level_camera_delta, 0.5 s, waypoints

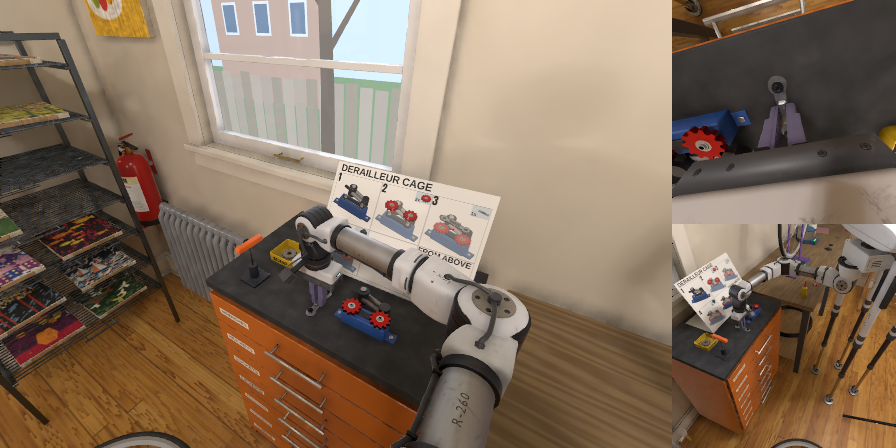R -43 575 542, 0 100 0, -85 0 53, 9. Base. Head -8 33. Camera 592, 0 55 84, 100 0 0

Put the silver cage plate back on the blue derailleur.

R500453500500500501491 B500500500
